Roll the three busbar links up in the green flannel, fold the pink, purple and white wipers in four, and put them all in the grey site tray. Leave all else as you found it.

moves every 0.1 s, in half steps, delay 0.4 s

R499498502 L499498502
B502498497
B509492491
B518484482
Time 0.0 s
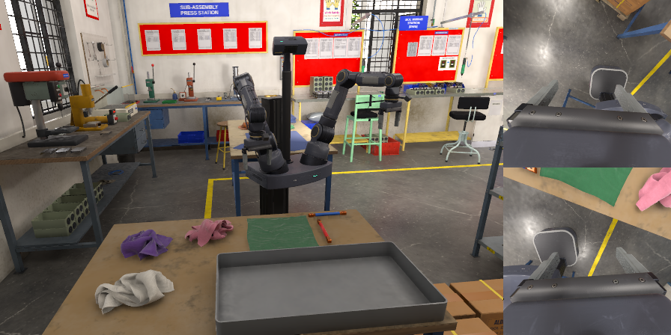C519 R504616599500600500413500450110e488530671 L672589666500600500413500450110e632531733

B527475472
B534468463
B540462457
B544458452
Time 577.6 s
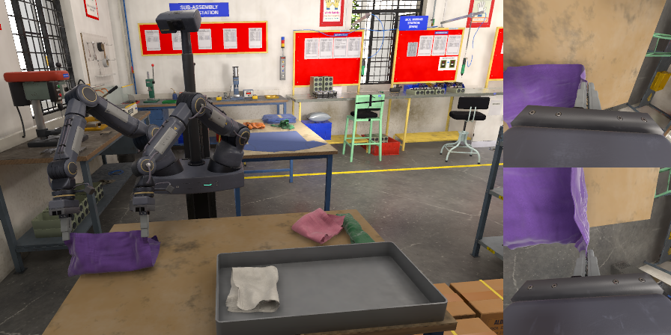C519 R347639484511591460510459409002e337532565 L410639487505590456510456411002e442540567

R499544546501496494500 L499546546e441514535
R496546544501496496500 L498546544498500499500e441520535
R498540542501498496500 L499540539e448522531
R498530535499498496500 L501536537e457522527
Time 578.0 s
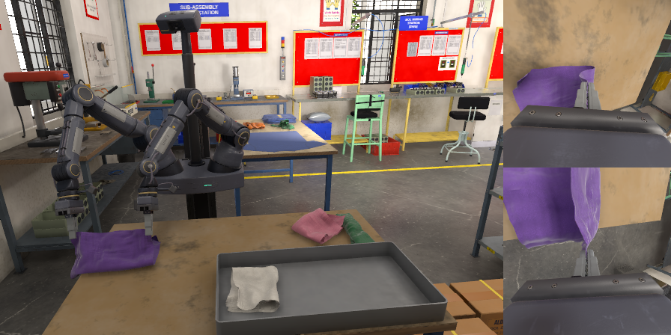C519 R346644494515591461510459409002e331533570 L409644498505590456510456411002e438537572

R500526533499498496500 L502532533e463520525
R499524529499498496500 L499530531e466520523
R499522529 L499526529e470518522
R497518530501500498500 L501520531e473514523
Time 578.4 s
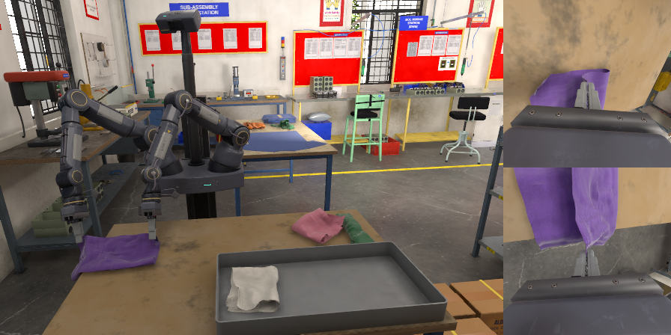C519 R345653502519590462510459409002e325538572 L409653506505589455510455411002e426541579

R499514531 L501510531e476508527
R498514535500498498500 L502506534
R499512537 L499504537
R498510535500500498500 L501504537
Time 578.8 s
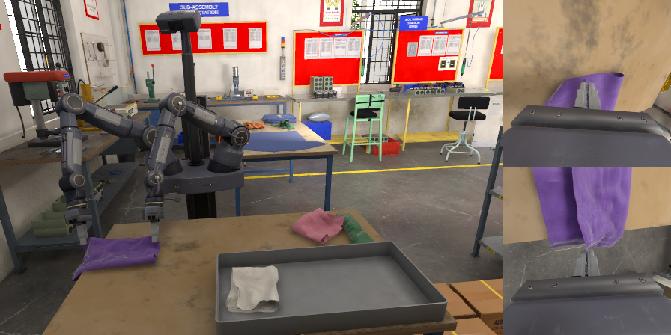C519 R344659508522590462510459409002e320542574 L408660512505589455510455411002e419545584

R501506529 L501502529
R501504520 L501500520
R501502512500498500500 L501500512
hold
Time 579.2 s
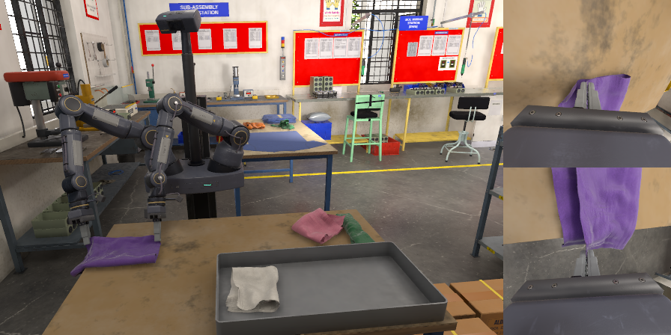C519 R343663516524589462510459409002e316544578 L408662520505589455509455411002e415545590

hold
hold
hold
hold
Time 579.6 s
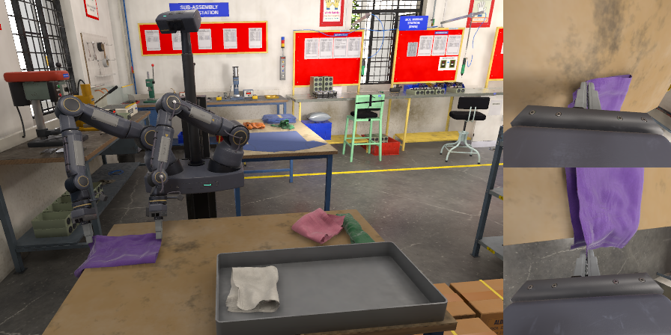C519 R343664520525589463510459409002e314544580 L408663524505589455510455411002e413545593

hold
hold
hold
hold
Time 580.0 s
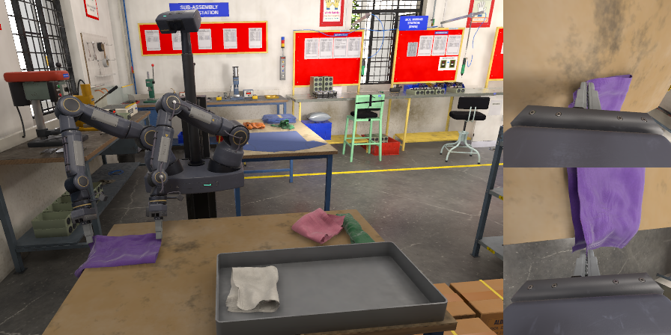C519 R343664520525589463510459409002e314544580 L408663524505589455510455411002e413545593

hold
hold
hold
hold
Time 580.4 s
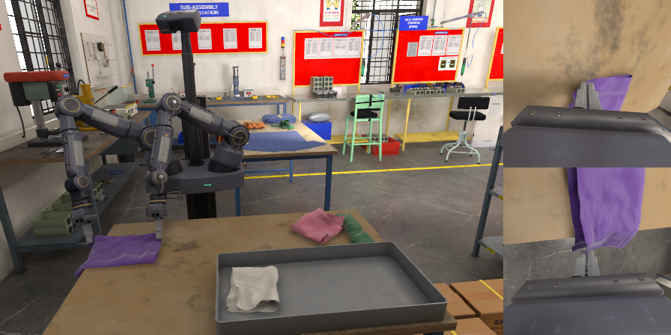C519 R343664520525589463510459409002e314544580 L408663524505589455510455411002e413545593

hold
R500498502500500500510 L503498503498500500510
R501498504500500500508 L501498506498500500508
R499498506 L502496508
R499498506498500500512 L500496510500500500512
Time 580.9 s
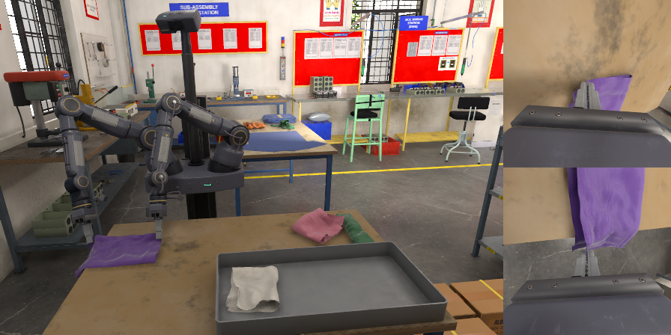C519 R343664520525589463510459409002e314544580 L408663524505589455510455411002e413545593

R499498506 L502496510
L502498508
hold
L501498504
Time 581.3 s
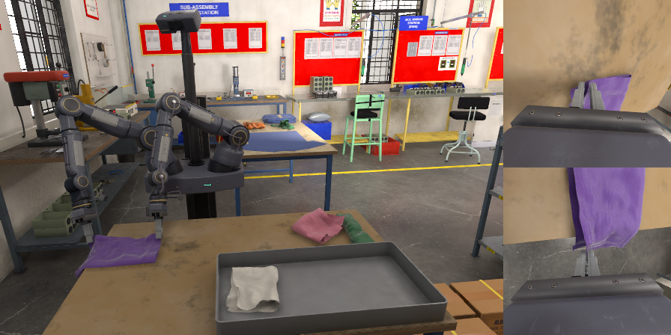C519 R343664521525590463510460409007e314544580 L408663525505589455510454412010e413545594

hold
R501496504 L501496504
R496492507501498498500 L500490510502500501500
R490488511502496493500 L500484516504500501500
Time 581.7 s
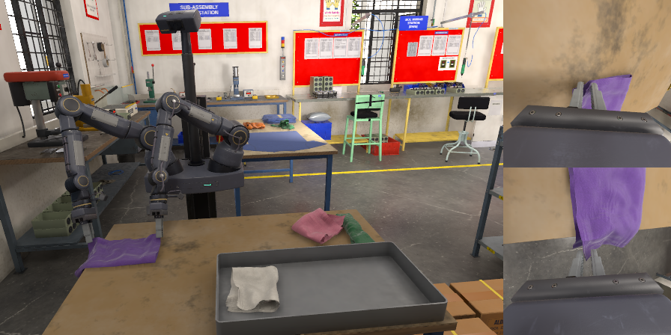C519 R343664521525589462510459409014e314544581 L408663526505589455510454412014e413544595

R483486514504496491500 L501476522506500501500
R481484515503496489500 L502472524506500501500
R481484513505496488500 L503470522509500502500
R483484508507496486505 L504470516509502502500
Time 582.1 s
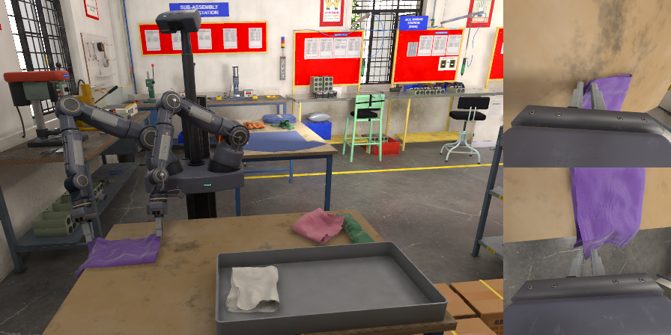C519 R342663522526589463511460409014e313544582 L408661527505590456510455411014e413543595

R484486502508500484500 L510468508510502500500
R483486498510506483509 L515468504510504500500
R482488494512512483500 L521466503512508499500
R484488492514514480506 L532466503512512499500
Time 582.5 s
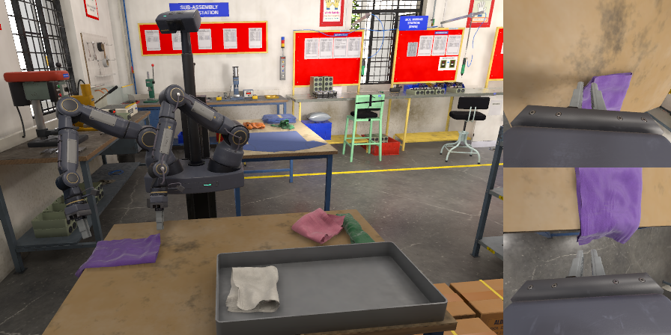C519 R338660524534588467510462408014e308547590 L408656531504592460510460409014e417537595

R483488490518518479500 L536464504514516497500
R483490490520520479504 L540464505514518497500
R485490487521522478500 L545464506516518496500
R487492489521522478505 L549466507516518496500
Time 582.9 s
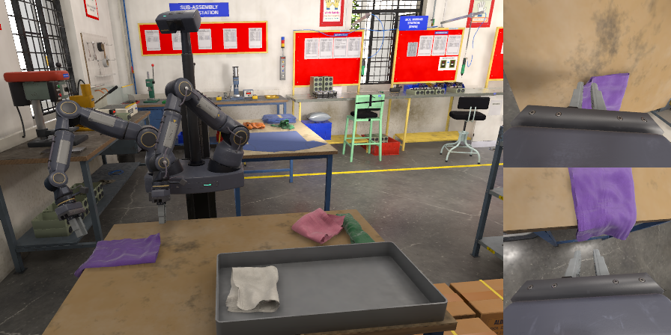C519 R334658523544586472501469405028e305550593 L412649532503595468506467406014e426530592

R491492488521522478500 L549468507514520497500
R491494488521524478500 L551468506512522497500
R495496489522522480500 L551472506512520497500
R498496490522520480506 L551472506510520498506
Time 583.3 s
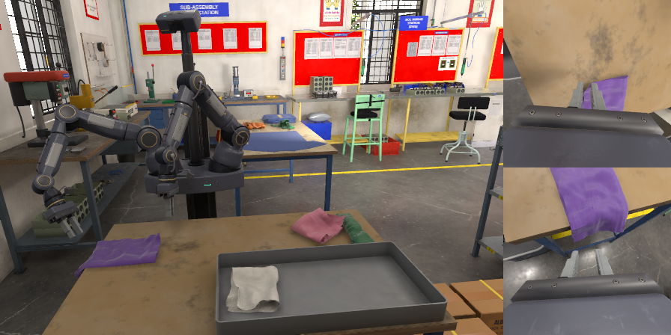C519 R331656521553582477483484403037e304554592 L420642532502597477493477403014e440522587

R502496489522518482500 L550474511508520498500
R502498489522516482500 L552476512508520498511
R503500487522516482500 L555478515508520498500
R503502487522516482506 L558478517508522498505
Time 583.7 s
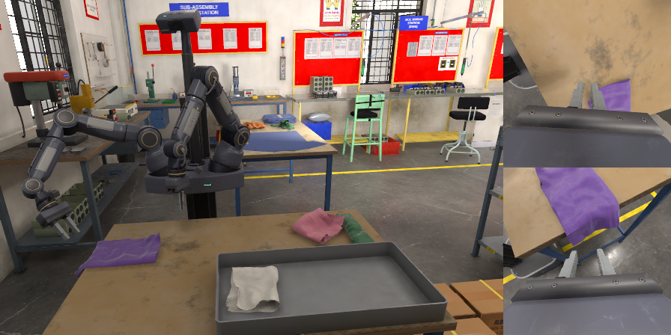C519 R329656518562576480467503406043e303559588 L430636533501599485478486403014e454517584

R503502487525516484500 L562478520506522499500
R503500487525516484500 L563480522506522499505
R504500485525516484500 L563480524506524499500
R505502486523514484505 L564482526506524499505
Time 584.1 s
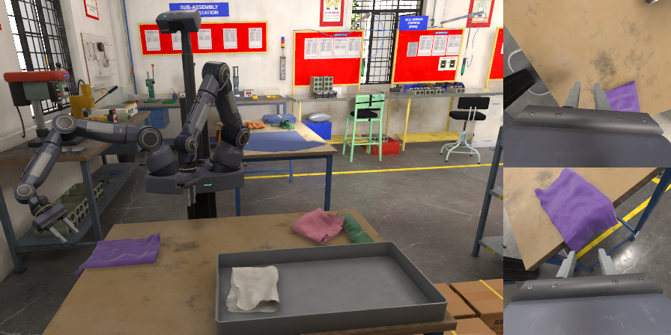C519 R329656515569570484457523412049e304564584 L440632536501600490464491407030e466514584

R505502486523514484500 L564482526506524499500
R503502487525514484500 L564484526506524501505
R503502487525514486500 L564484528504526501500
R503504489524514488506 L562486526504526499505
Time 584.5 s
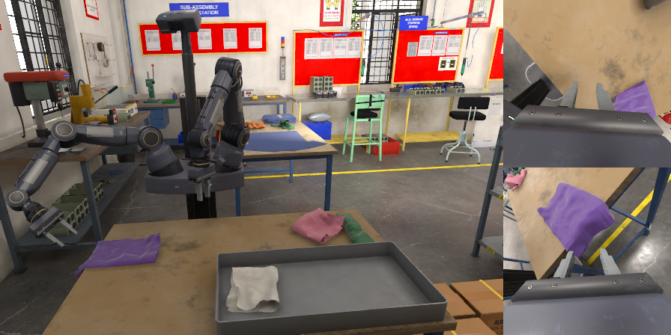C519 R329656512576564488452543424054e305570578 L453628540500600494449495414040e478511588

R503502489524512488500 L560488527504526499500
R502504491524512488500 L560490527504526499507
R504504491524512490500 L558492527502526500500
R504504493527512491500 L560492529502528500507
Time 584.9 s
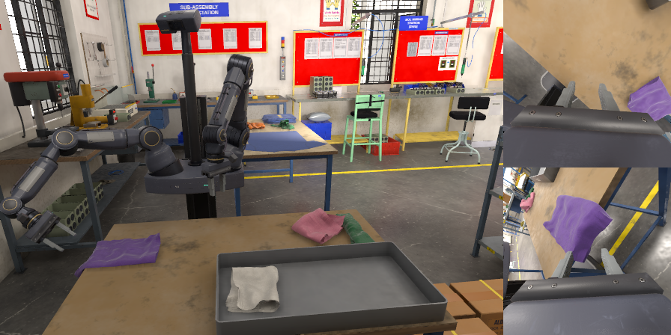C519 R330657509582557491451561437060e307577573 L466624545499600498434498425050e489508593

R507506494529512491500 L563494532502532500500
R509508494529514491504 L566494533500534500506
R511508493529514491500 L566494535500536500500
R511508493529512491500 L566494535500538498507
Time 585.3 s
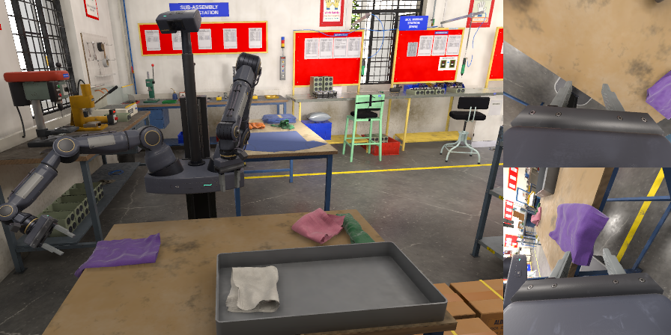C519 R330658506585552494452575454060e309584569 L478623550500600500421500439063e497507600

R513508493529512491500 L562496534500536498500
R511508495527512491500 L557496533500534500506
R510508498523510492500 L550496529500528500500
R510506498519508493504 L543496525500524500507
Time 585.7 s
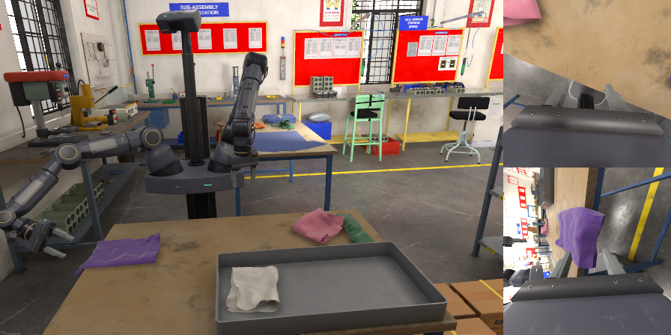C519 R332660505588547496454585476060e312590566 L491621556500600501408500460076e504506608

R507504496514506497500 L531498519500518500500
R504502499508504498500 L522498513500512500500
R502500501504502499500
L505500503500502500500
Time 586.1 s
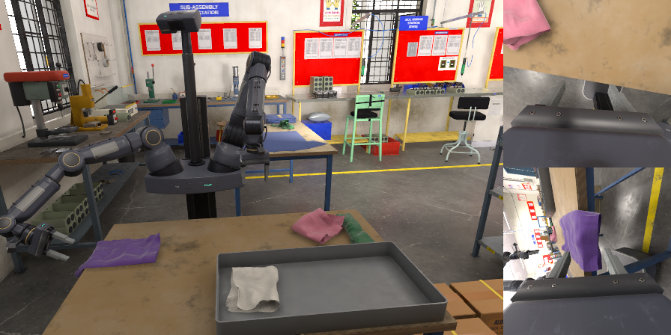C519 R333662503591542497458591495068e315597563 L502621562500600500402500482089e507506616

hold
hold
hold
hold
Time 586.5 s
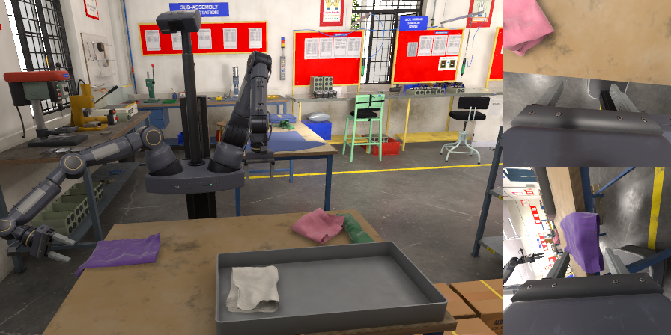C519 R334663503591541497459591501068e317599562 L506620564500600500401500489090e508506619

R500498502
hold
R500498502
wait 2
R502502501
R505508503500500500506
R510516506
R512520507
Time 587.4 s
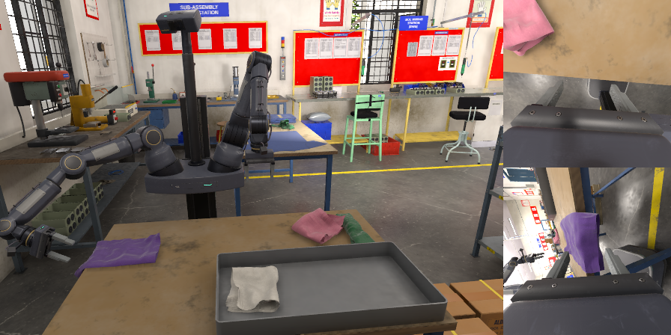C519 R334663503591541497459591501068e317600562 L506621564500600500401500489090e508506619

R514522507
R514522507500500500506
R518516508
R522508505
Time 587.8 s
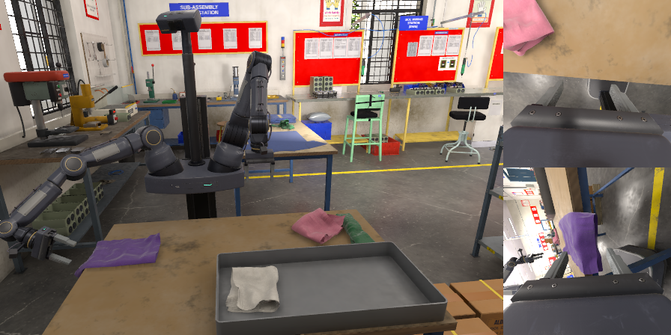C519 R335665503591541497459591501074e317601562 L506621564500600500401500489090e508506619

R528500504
R536500504
R544498504
R550498504
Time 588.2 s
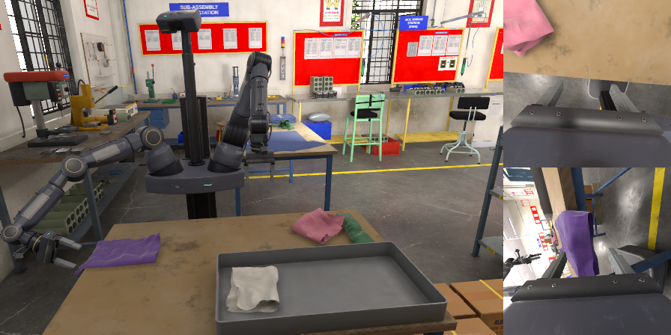C519 R338670504591541498459591501080e317602562 L506621564500600500401500489090e508506619

R548498503
R542498502
R529498501
R519496502
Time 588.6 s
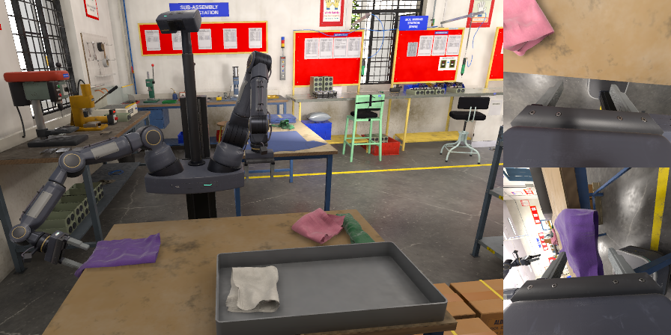C519 R345670505591541498459591501080e316597562 L506621564500600500401500489090e508506619

R509488502
R502476501
R498470500
R497468503
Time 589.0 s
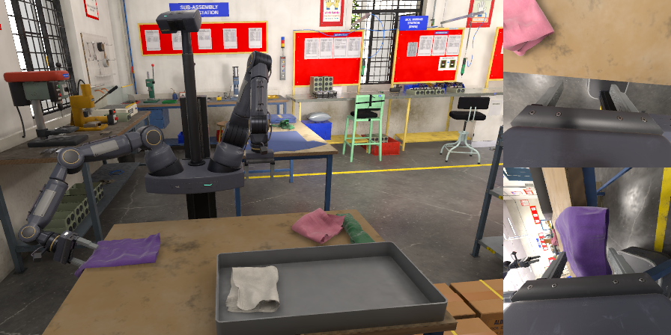C519 R353670505591541498459591501080e315593562 L506621564500600500401500489090e508506619

R494468501
R494470501
R496476501
R497482503
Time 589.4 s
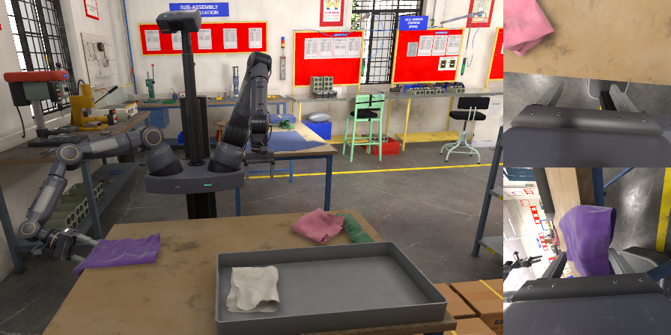C519 R354666505591541497459591501080e314590563 L506621564500600500401500489090e508506619

hold
hold
hold
hold
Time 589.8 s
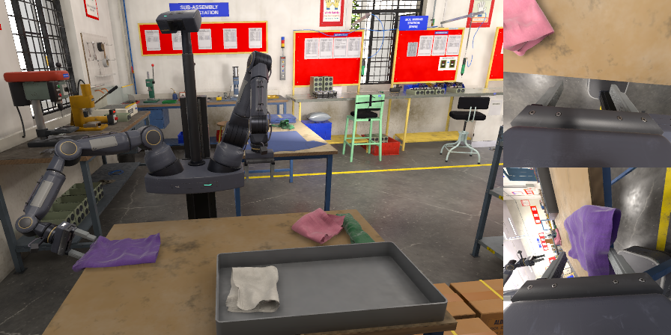C519 R353661505591541497459591501080e313585563 L506621564500600500401500489090e508506619

hold
R498500500500500500504
R494502499500500500509
R490506500
R488510501
R488514501
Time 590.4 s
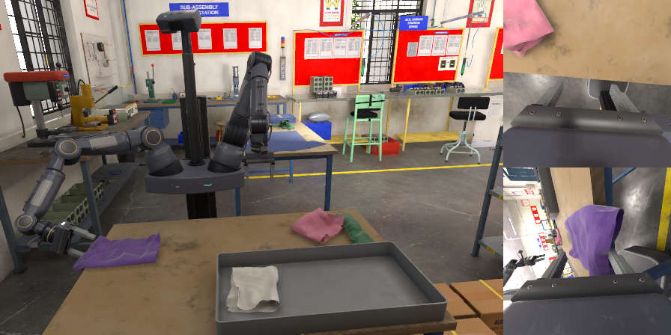C519 R352660505591541497459591501080e313585564 L506621564500600500401500489090e508506619

R490516500500502500506
R494518501
R499520502
R500524502
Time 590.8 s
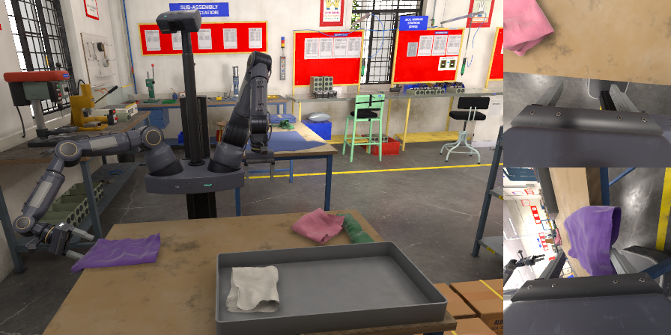C519 R350661504591541498459591501089e314587563 L506621564500600500401500489090e508506619

R502528501
R502528501
R502526501
R500520502
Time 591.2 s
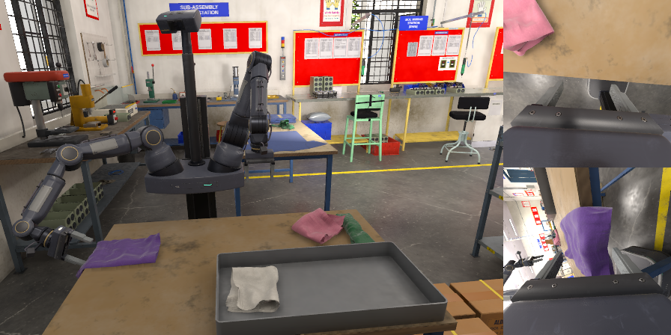C519 R349665504591540497460591502095e314591563 L506621564500600500401500489090e508506619

R502514501
R508506500
R515502503
R523498503
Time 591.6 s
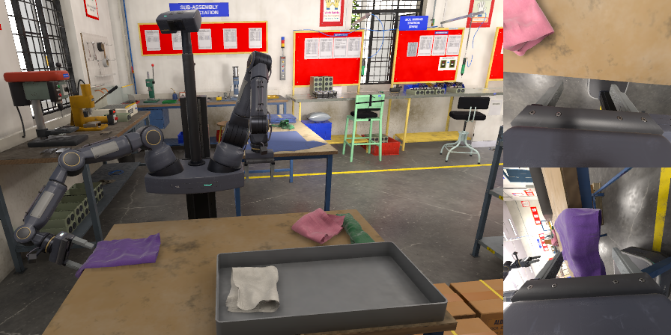C519 R349671504591540497460591502095e316597562 L506621564500600500401500489090e508506619

R525498502
R523498503
R517500502
R511498502
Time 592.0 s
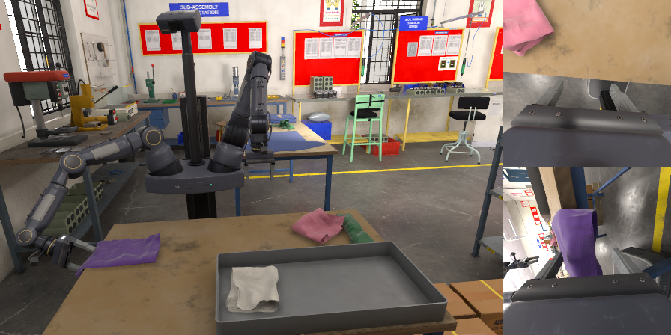C519 R350674504591540497460591502095e317598562 L506621564500600500401500489090e508506619

hold
hold
hold
R507498502
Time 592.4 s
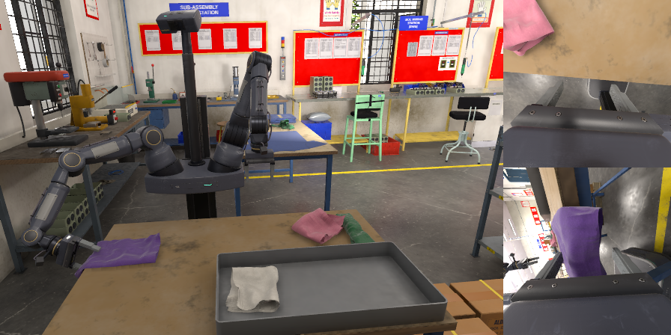C519 R354674505591540497460591502095e316596562 L506621564500600500401500489090e508506619

R515498503
R523494503
R525492502
R519492502
R511490502
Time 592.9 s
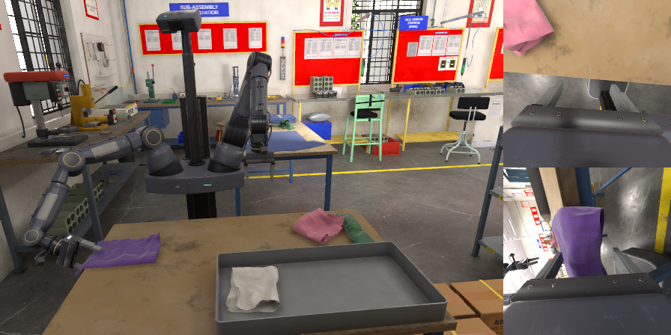C519 R355674504591541497459591502095e316596561 L506621564500600500401500489090e508506619

R504486501
R502482501
R500482502
R497482503
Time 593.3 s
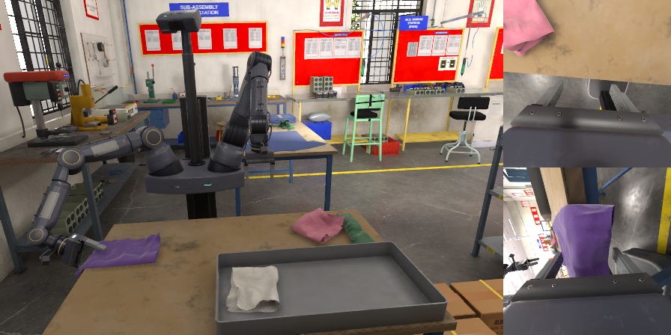C519 R360673504591541497459591502095e316594561 L506621564500600500401500489090e508506619

R490486502
R482486500
R482486500
R484486502
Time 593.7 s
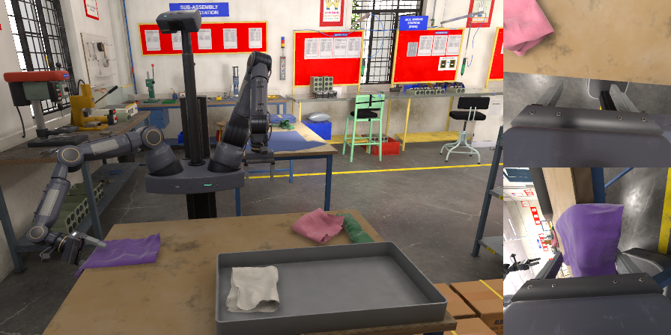C519 R360670504591541497459591502095e316591561 L506621564500600500401500489090e508506619

R490484502
R490482502
R494480501
R494480501
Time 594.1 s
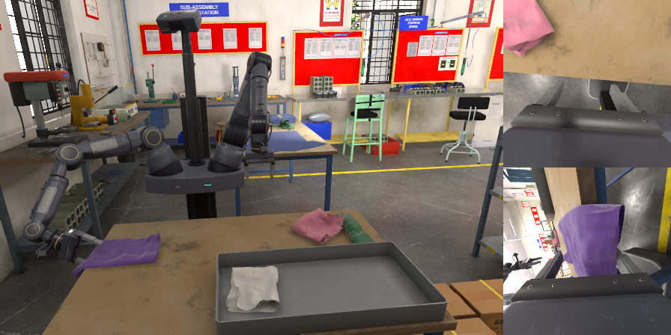C519 R357667504591541497459591502095e315589562 L506621564500600500401500489090e508506619

R496476501
R497476503
R499478502
R498484500
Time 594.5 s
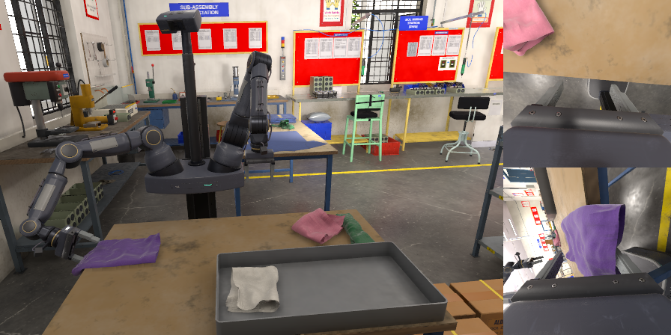C519 R355664504591541497459591502095e314587563 L506621564500600500401500489090e508506619

R500490500
hold
hold
hold
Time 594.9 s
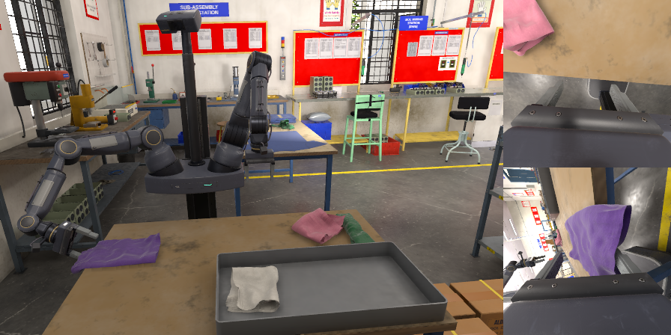C519 R354660504591541497459591502095e313584564 L506621564500600500401500489090e508506619

hold
R500498502498500500487
hold
hold
R500500502
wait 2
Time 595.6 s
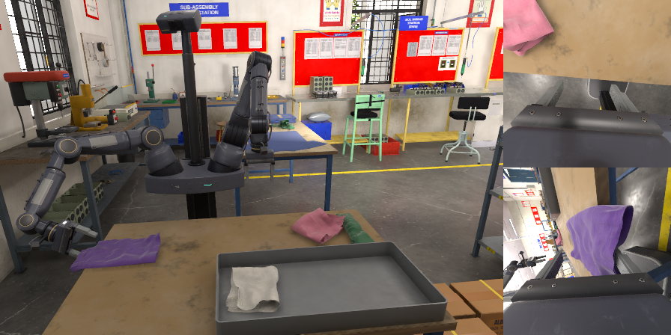C519 R354659504591541497459591501095e313583564 L506621564500600500401500489090e508506619

R500498502500500500488
hold
R499500502500500500487
R497504503
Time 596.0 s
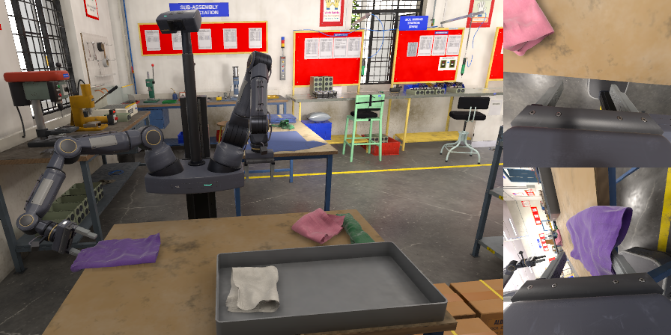C519 R354659504591541497459591501082e313583564 L506621564500600500401500489090e508506619

R497506503500500500487
R497506503
R494506501500500500487
R494508501
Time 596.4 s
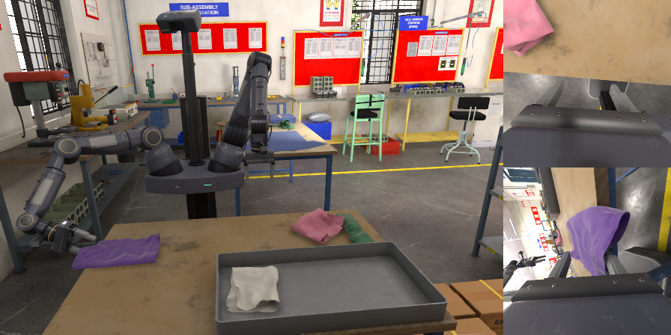C519 R354659504591541497459591501057e313583564 L506621564500600500401500489090e508506619

R495508503500498500487
R495508503
R494508501500500500489
R496508501
